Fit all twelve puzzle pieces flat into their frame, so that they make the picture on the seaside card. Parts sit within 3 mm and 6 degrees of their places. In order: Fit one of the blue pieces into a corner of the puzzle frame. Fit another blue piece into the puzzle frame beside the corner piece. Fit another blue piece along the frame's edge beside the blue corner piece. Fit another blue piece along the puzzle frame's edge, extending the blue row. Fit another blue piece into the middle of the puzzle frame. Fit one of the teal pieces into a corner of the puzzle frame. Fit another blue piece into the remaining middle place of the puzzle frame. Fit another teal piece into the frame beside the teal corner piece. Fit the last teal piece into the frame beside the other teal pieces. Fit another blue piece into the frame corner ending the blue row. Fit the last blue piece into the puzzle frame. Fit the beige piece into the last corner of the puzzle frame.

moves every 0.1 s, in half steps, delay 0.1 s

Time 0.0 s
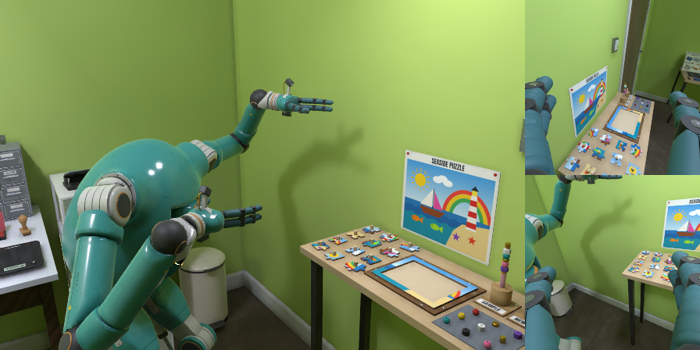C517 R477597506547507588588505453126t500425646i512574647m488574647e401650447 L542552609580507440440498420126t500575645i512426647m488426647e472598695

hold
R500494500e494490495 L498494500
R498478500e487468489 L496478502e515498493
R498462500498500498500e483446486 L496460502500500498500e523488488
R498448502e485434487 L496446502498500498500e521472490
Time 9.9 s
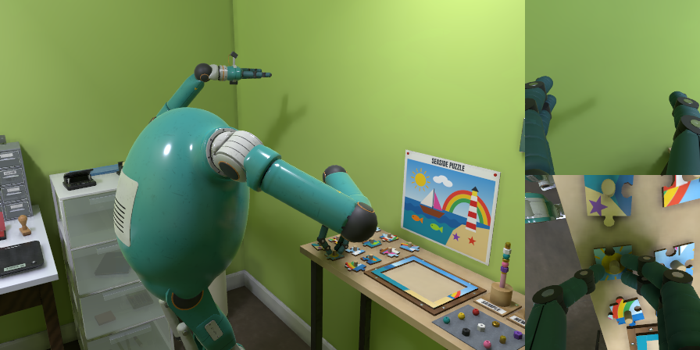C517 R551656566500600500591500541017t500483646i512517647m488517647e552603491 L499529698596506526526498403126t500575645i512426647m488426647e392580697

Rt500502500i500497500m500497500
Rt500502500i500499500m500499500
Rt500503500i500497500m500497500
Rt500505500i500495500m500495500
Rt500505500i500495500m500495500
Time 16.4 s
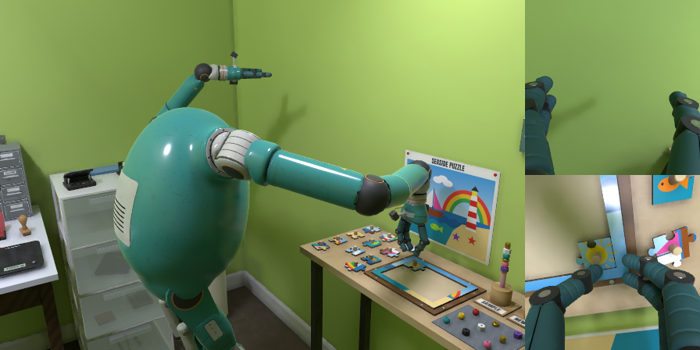C517 R605650554500600500464500593021t500480645i512519647m488518646e560588497 L499529698596506526526498403126t500575645i512426647m488426647e392580697

R477500602500524500500e515510578
R477498604500524500500e513506581
R477500604500522500500
R475502604500524500500
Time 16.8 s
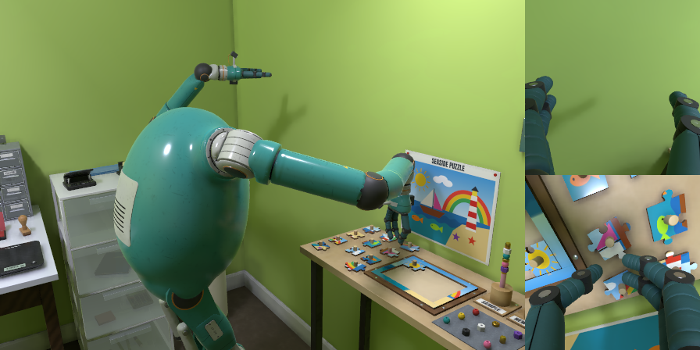C517 R600649577500600500481500598021t500480645i512519647m488518646e562591515 L499529698596506526526498403126t500575645i512426647m488426647e392580697

R477498604500524500500
R477500604500524500500
R475502598500522500500
R478504588500518498500
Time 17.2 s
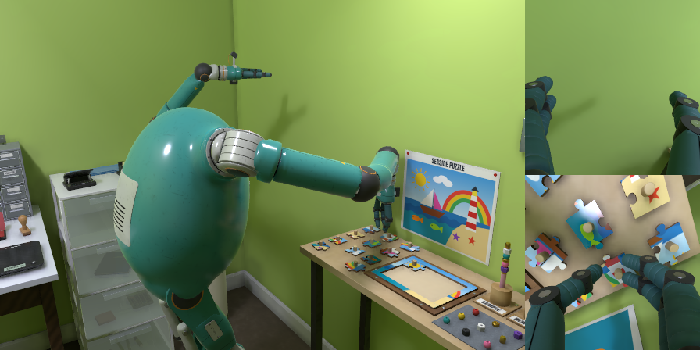C517 R595650599499600500499500600021t500480645i512519647m488518646e561592535 L499529698596506526526498403126t500575645i512426647m488426647e392580697

R484506569500516498500
R490510547500512500500
R494510528
R499504512
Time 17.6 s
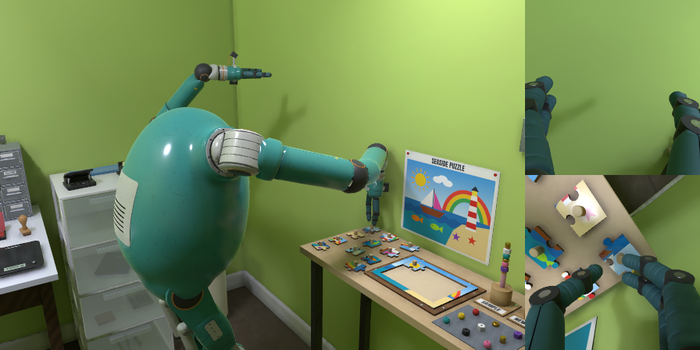C517 R592651612499600499509501600022t500480645i512519647m488518646e558591546 L499529698596506526526498403126t500575645i512426647m488426647e392580697

hold
R500500500
hold
R500504498
R500512496
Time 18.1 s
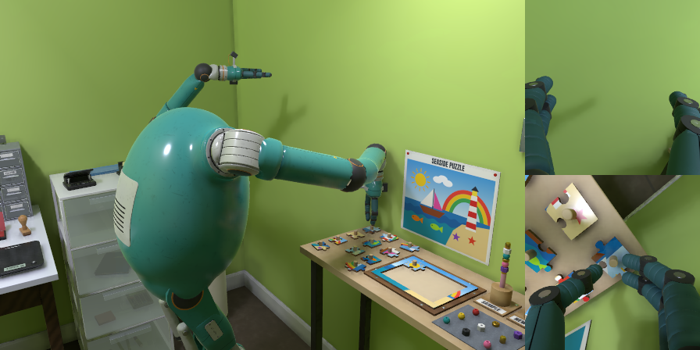C517 R592651614500600500510500600022t500480645i512519647m488518646e557591547 L499529698596506526526498403126t500575645i512426647m488426647e392580697

R500518496
R500520500
R500516502t500501500i500499500
R500512500m500499500
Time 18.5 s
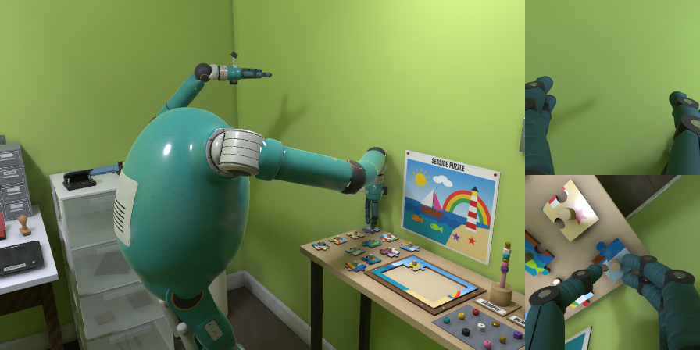C517 R592655613499600500510500600021t500480645i512519647m488518646e557593548 L499529698596506526526498403126t500575645i512426647m488426647e392580697

R500508498500502498500t500503500i500496500m500497500
Rt500501500i500499500m500499500
R500502500500500500500t500501500i500499500m500499500
Rt500501500i500499500
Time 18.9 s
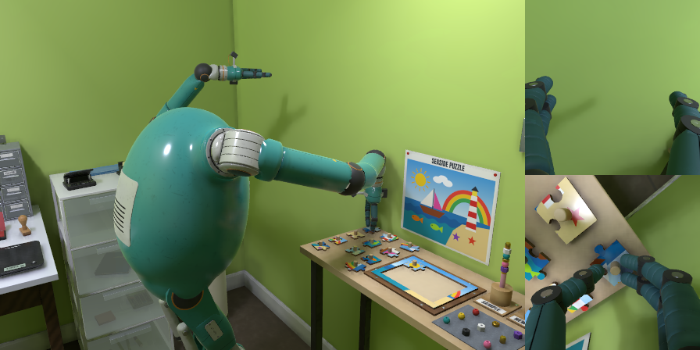C517 R592657613500600500510500599017t500482645i512516647m488517646e557594547 L499529698596506526526498403126t500575645i512426647m488426647e392580697

Rm500499500
Rt500505500i500495500m500495500
Ri500495500
Rt500505500i500495500m500495500
